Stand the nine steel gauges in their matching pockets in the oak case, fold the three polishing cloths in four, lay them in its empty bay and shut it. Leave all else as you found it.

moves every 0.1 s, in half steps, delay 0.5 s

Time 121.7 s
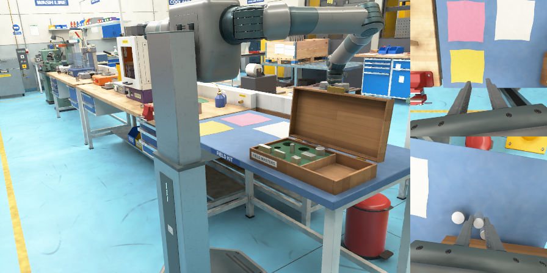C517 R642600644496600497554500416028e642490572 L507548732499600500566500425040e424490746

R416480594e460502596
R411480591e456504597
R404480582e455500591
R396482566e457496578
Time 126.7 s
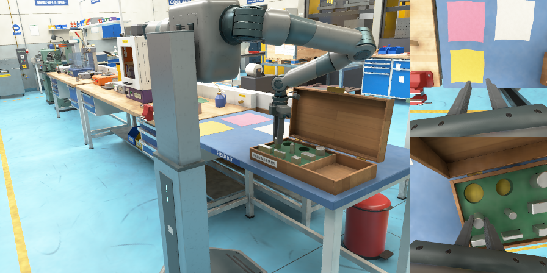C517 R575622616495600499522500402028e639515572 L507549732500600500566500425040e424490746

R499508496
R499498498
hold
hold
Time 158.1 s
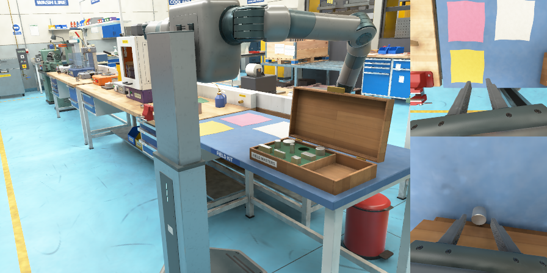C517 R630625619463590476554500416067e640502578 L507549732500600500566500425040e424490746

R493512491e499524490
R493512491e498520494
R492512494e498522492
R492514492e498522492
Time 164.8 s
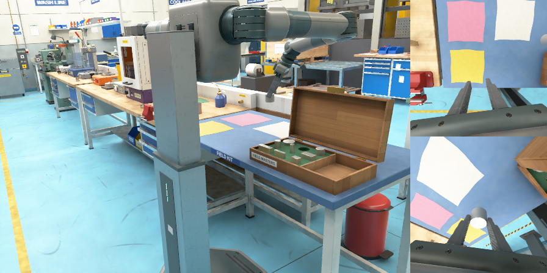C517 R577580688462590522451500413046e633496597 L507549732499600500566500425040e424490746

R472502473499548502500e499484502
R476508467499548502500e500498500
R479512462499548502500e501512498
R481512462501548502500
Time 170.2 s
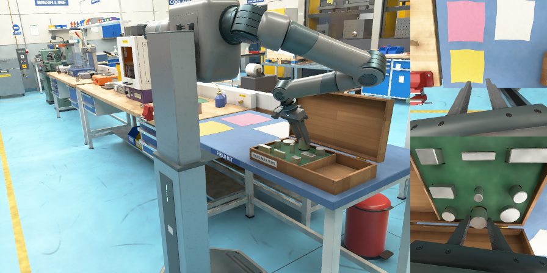C517 R603619607540590518459500591046e636533541 L507549732500600500566500425040e424490746

R499510496
R498508499
R498508499
R498510499
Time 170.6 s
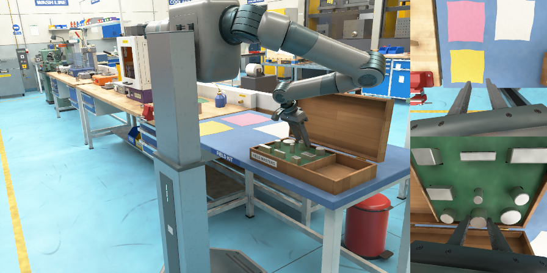C517 R603622607540590518459500591046e635534541 L507549732500600500566500425040e424490746

R499510498
R499508496
R499504496
R499496496
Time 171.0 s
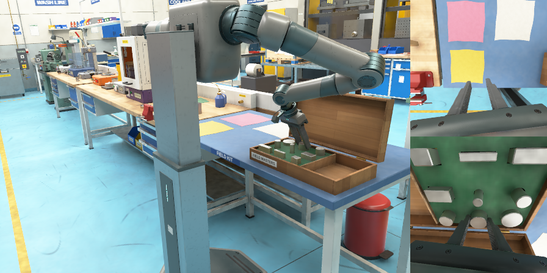C517 R603624607540590518459500591046e635535541 L507549732500600500566500425040e424490746

hold
hold
hold
hold
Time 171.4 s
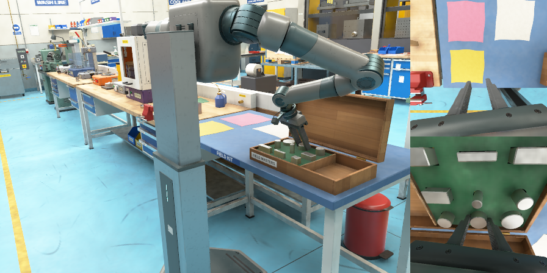C517 R603625607540590518459500591046e634536541 L507549732500600500566500425040e424490746

hold
R499498498500500500510
R499498498500500500508
hold
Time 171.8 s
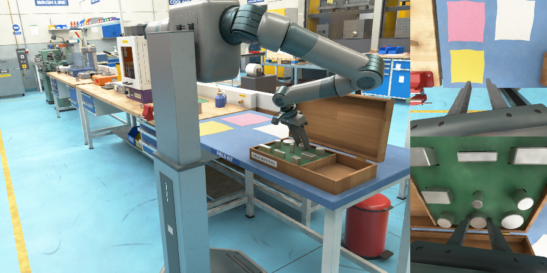C517 R603625607540590518459500591046e634536541 L507549732499600500566500425040e424490746

hold
hold
hold
R497492497 L501498496500498500500
R495482495 L505500495500496500500
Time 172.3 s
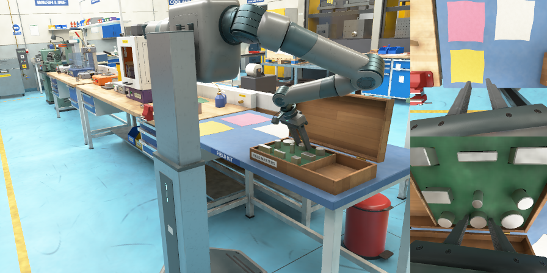C517 R603625607540590518459500591054e635536541 L507549732500600500566500425040e424490746

R490466492 L510504491500492500500
R485450490 L516508489500488500500
R480432489e512474507 L522512488500482500500
R476416488500498500500e516466512 L525514485500476500503
R477422492498492501500 L531518483500472500500
R484446496 L533518483500472500500
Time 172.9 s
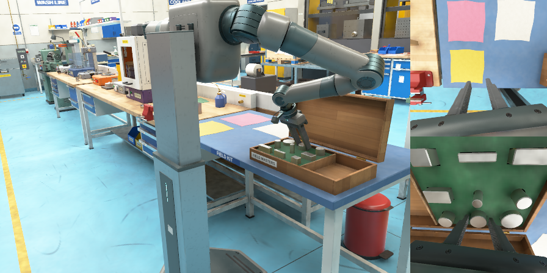C517 R602623607540590518459500591054e635536541 L507549732500600500567500426040e425490747

L525514485502478499500
R497490497498498501500
hold
hold
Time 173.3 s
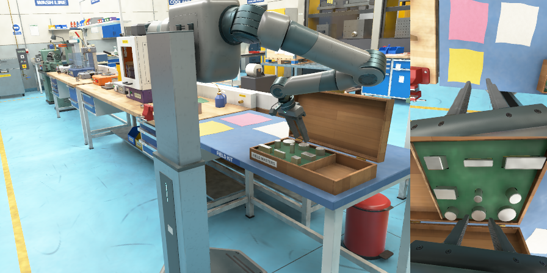C517 R599612606540590519458500591054e637531542 L511551730499600500575500434043e429490749

hold
hold
hold
hold
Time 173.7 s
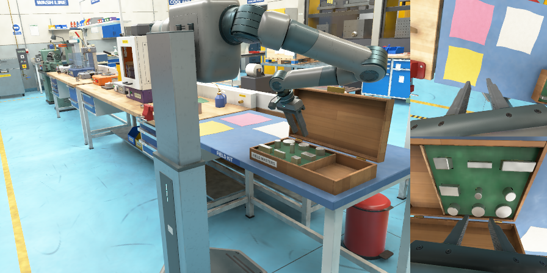C517 R598608605539590519456501590054e637530543 L514553729499600500581501441043e433490750

R498498501499498502500 L503498495500498500500
R492496502497496503500 L505500495500496500500
R488492508496492507500 L509504493500492500500
R482490511493490512500 L512506492500490500500
R476486517490486517500 L518510489500484500500
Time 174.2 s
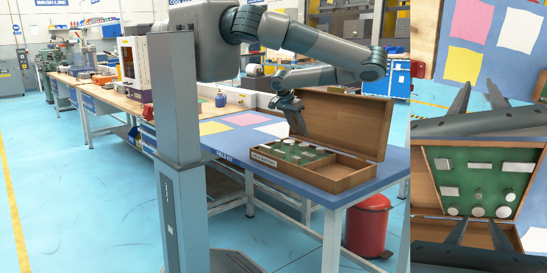C517 R598608606539590519456501590054e637530543 L514553729500600500581501441043e433490750

R470486521485482521500 L523512485500480500503
R466482526482478524500 L529516484500476500500
R462480527480476526500e517448545 L531518485500474500500
R464478528482470526500e515444541 L533520485499472498500
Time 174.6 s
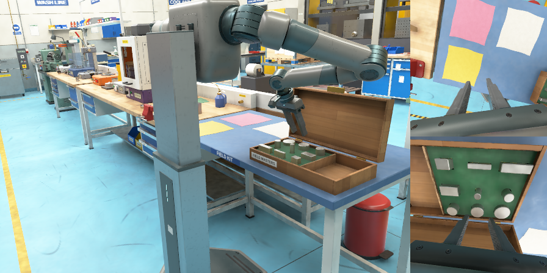C517 R596607607534592518452501588054e638528544 L516554728499600500583501445043e434490751

R467478524485466521500e514448536 L533520483499470498500
R476478517490462515500e509452526 L534518480499470498500
R482480509492458508500 L534518480500470500500
R489482505493456504500 L534518480500470500500
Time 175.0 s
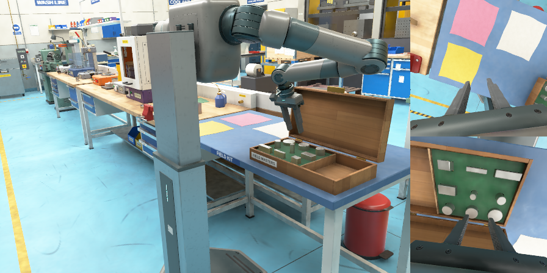C517 R591605611521597512442503581054e640522549 L520557726499600500590501455046e439490753

R493484504495456504500 L534520480500470500503
R495482504494456502500 L535520482500470500500
R493482504494456502500 L535520482502470499500
R493482504496456501500 L535518482502472499500
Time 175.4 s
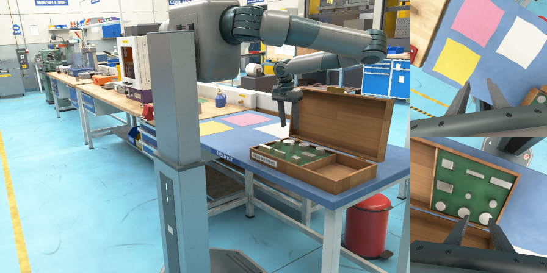C517 R588602614512599509429502570054e642515555 L525560724500600500595500469046e446491755

R493484504496456501500 L535518482499472498500
R495484504496456501500e504458515 L535520482499470498500e548502508
R494484502494454502500 L535520482499470498500
R495482504494454502500 L534520480500470500500
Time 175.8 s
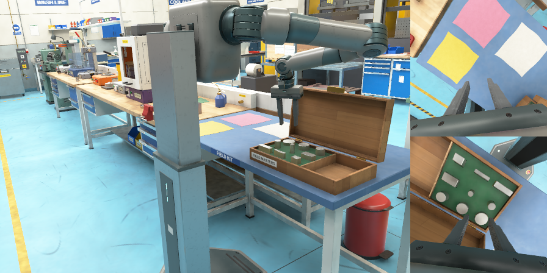C517 R587599615508599508413504548054e643509557 L531564722499600500599501486049e453492756

R492482502494456502500 L534518480500470500500
R493482504496456501500 L535520482500472500500
R492484502496456501500 L535518482502472499503
R495484504496456501500 L533520483502470499500
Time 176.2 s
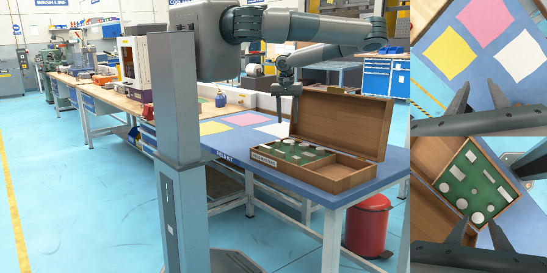C517 R586597616506600508404504529054e643504559 L536567720500600500600500500049e460493757

R492484502494456502500 L532520481499470498500
R495482504494456502500 L535520482499470498500
R492482502494454502500 L535518482499470498500
R493482504496454501500 L535518482500470500500
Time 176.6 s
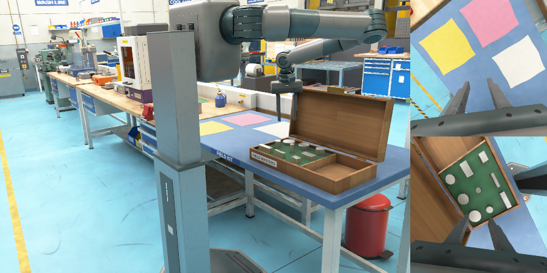C517 R585595617504600506400504505054e643498562 L541570717500600500599500516053e467494758

R494482502496456501500e495464520 L532518481500472500500
R494484502496458501500e497462519 L533518483500472500500e543508499
R494484502496462501500 L531518483502474499503
R494486502496466501500 L525514487502478499500
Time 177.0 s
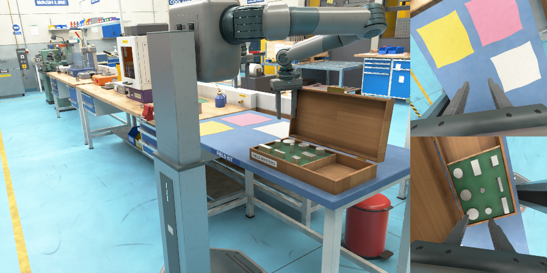C517 R584592618502600504402503481054e643493565 L547573715500600500595500531052e474496758

R496490501496472501500 L522512488501482498500
R496492501498478501500 L514508492499486498500
R498494499498486501500 L511504493
L507502494500494500500
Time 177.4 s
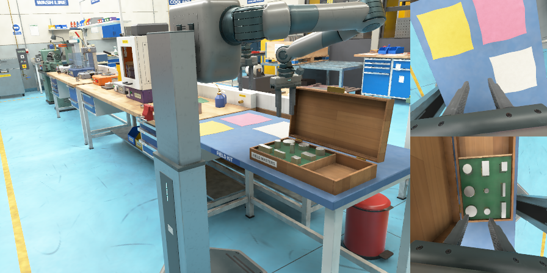C517 R583590619501600502410501457054e643488569 L552577712500600500588500547055e480498758

R499496498500496500500
hold
L499498496
hold
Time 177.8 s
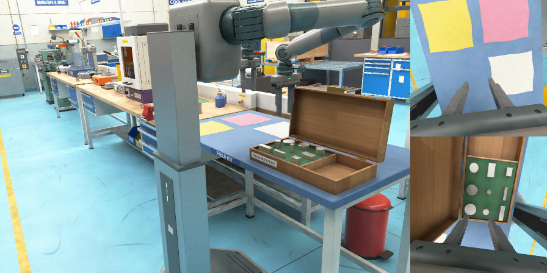C517 R583589619500600500415500447054e642485571 L555578711500600500585500553055e484499757

hold
hold
hold
B500505500
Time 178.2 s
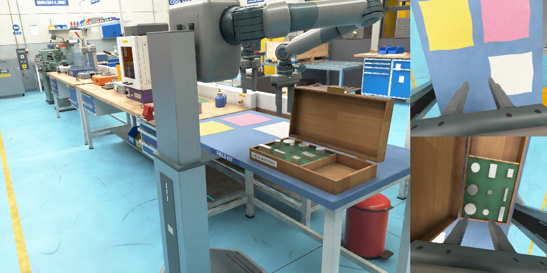C517 R583588619500600500416500446054e642484571 L555579711500600500584500554055e485499757

B501515500
B503526500
B504537500
B504546500
B504554499
B505559499
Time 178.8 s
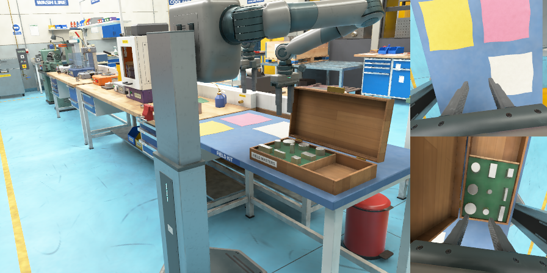C517 R583589620500600501416500446054e641484573 L555578712500600500584500554055e483499759

B506563500
B506566500
B506566499
R498500499 B506565499
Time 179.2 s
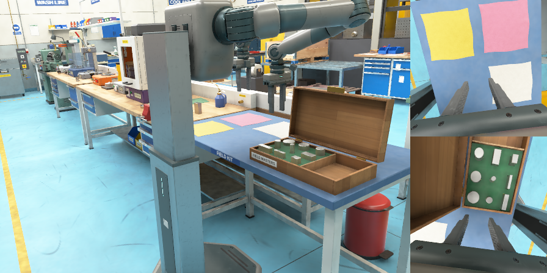C517 R574589637500600500416500446054e633484589 L546579729500600500584500554055e475499775

B506562500
B505558500
B505551500
B504542500
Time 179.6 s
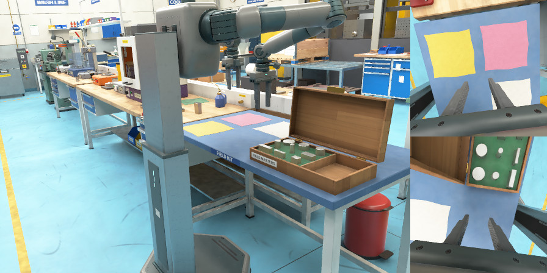C517 R560588664500600500416500446054e620484612 L532579756500600500584500554055e463499799

B503533500
B502523500
B501512500
hold
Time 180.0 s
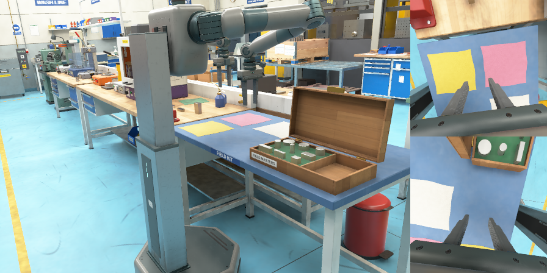C517 R549588685500600500416500446054e609485634 L521579777500600500584500554055e452499821

hold
hold
hold
hold
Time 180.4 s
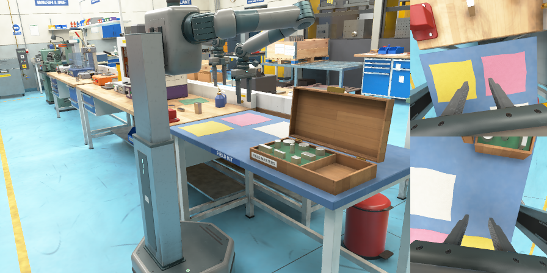C517 R545589692500600500416500446054e604485643 L518579785500600500584500554055e448499830

hold
hold
hold
hold
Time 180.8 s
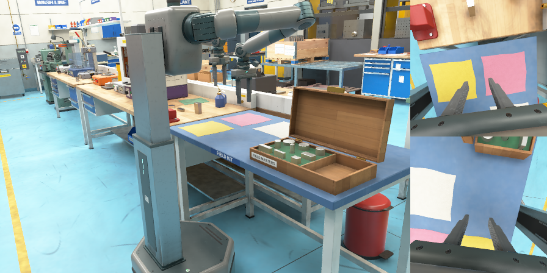C517 R546589691500600500416500446054e604485643 L518578783500600500584500554055e448499830

R505500496 L504500493
R510502499 L510504491
R519508501 L520510488
R530512502 L531514483
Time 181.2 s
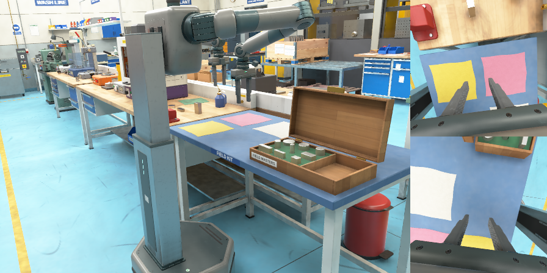C517 R545589692500600500416500446054e604485643 L518579784500600500584500554055e447499830

R542516501 L543520476
R554520502 L554526469
R567524502 L566532461
R576530506 L577538456
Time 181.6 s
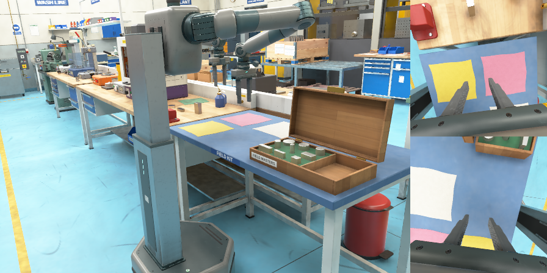C517 R547589692500600500416500446054e604485642 L519579783500600500584500554055e449499830

R587534507 L586544451
R594536510 L593546447
R598538510e502508470 L597550446e610532453
R600538510 L599550444
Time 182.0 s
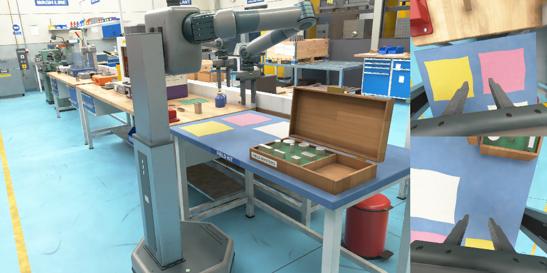C517 R554592693500600500416500446054e605485638 L527583780500600500584500554055e458502828

R600538510 L599550446
R600538510 L599550446
R600538510e502540477 L599550446e569528456
R600536510e502548477 L601550445e598538427
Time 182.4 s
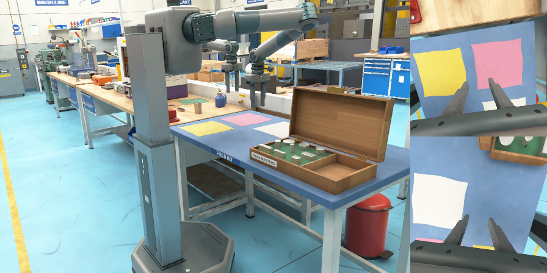C517 R568598695500600500416500446054e606487632 L541590772500600500584500554055e474508823

R600536510 L599550446
R600538510 L601550443
R600538510 L599550446
R596540511 L599550446
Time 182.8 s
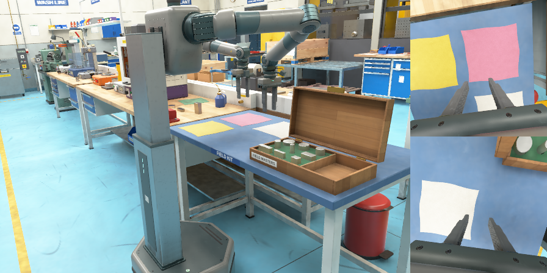C517 R586605697500600500416500446054e606490629 L558599763500600499584500554055e490513814

R590550511 L594556449
R583560508 L588564451
R565572503e493554527 L571576458
R549578499e491556527 L553586465
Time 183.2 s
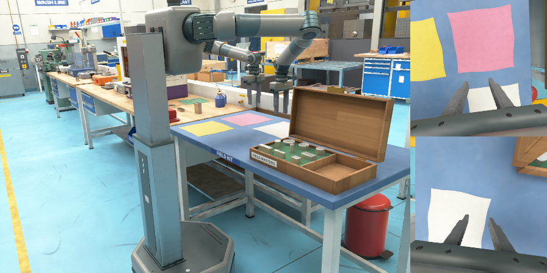C517 R600610698499600500416499446054e606496626 L572607756499600500584501554055e504518802

R531576498e490554525 L531586477
R518570497e490552524 L514582484
R510560497 L504570491
R505550496 L500558494
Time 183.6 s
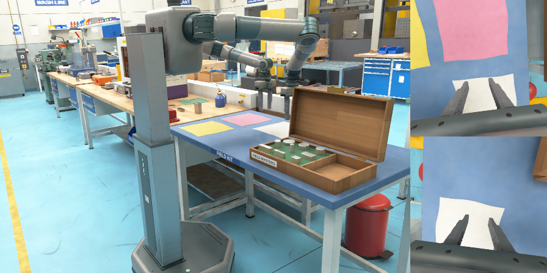C517 R613619699499600500416499446054e606503629 L586616748499600500584501554055e515525788

R504536499 L501542496
R502526499 L499530496
hold
R498506499
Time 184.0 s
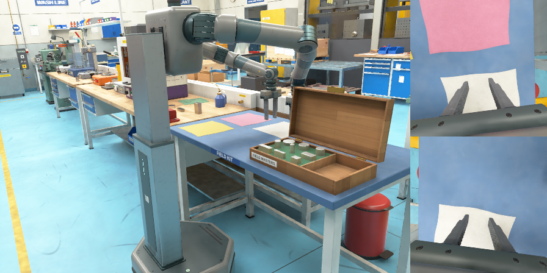C517 R618631699499600500416500446054e605511632 L591630745500600500584500554055e518532779

hold
L498498501
hold
L498498501
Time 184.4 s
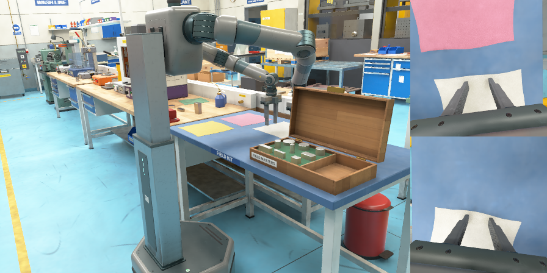C517 R619636699500600500416500446054e604515633 L591636744500600500584500554055e518536776

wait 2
R497496503 L496498501
R495496504 L495498504
R495496505
L495498504
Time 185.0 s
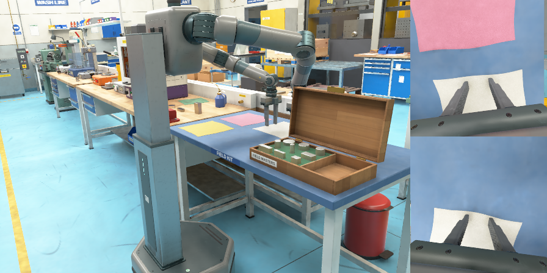C517 R619636698500600500416500446054e604515633 L591636744500600500584500554055e518536776

hold
hold
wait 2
R498500499 L496500501
R498502499 L496502501
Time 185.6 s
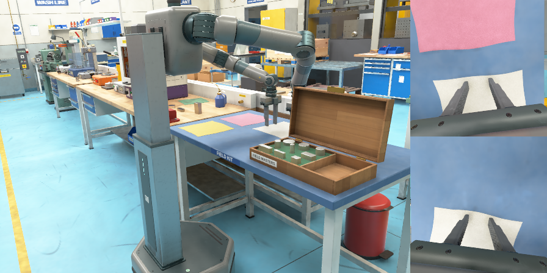C517 R618636699500600500416500446054e604515634 L591636744500600500584500554055e518536776

R498506499 L496506501
R496506501 L498506501
R496506501 L498506499
R496506501 L498506501
L496506501
R496506501500500500495 L498506501500500500494
hold
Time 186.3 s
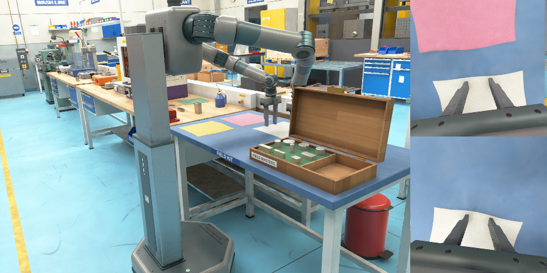C517 R619637699500600500416500446054e603516634 L591637744500600500584500554055e518537776

R498504501 L498504501
hold
R498504501500500500495 L498504501500500500494
hold
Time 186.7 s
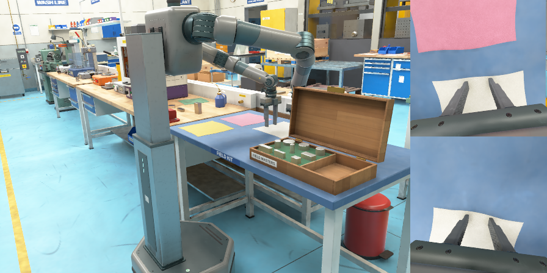C517 R618637699500600500416500446050e603516634 L591637744500600500584500554050e518537775

R496504499500500500497
hold
R496504499500500500497 L496504499500500500495
hold
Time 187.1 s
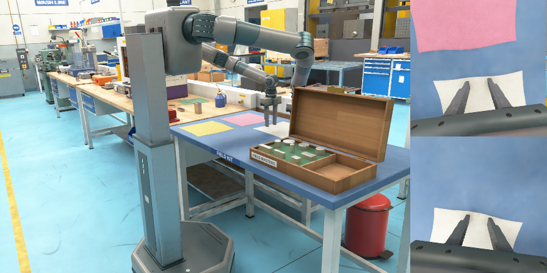C517 R618637699500600500416500446045e603516634 L591637744500600500584500554044e518537775

hold
R498504499500500500497
hold
hold
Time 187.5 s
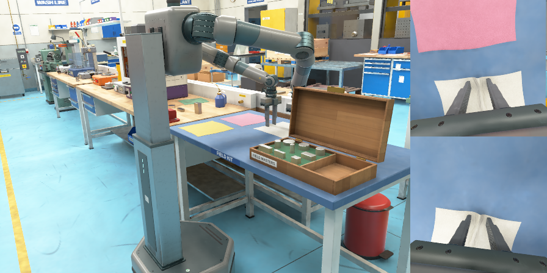C517 R618637699500600500416500446039e603516634 L591637744500600500584500554039e518537775

hold
hold
R498504499500500500497 L496504501500500500494
hold
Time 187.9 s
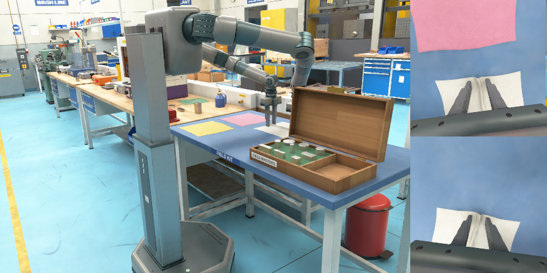C517 R618637699500600500416500446036e603516634 L591637744500600500584500554039e518537775

hold
hold
hold
hold
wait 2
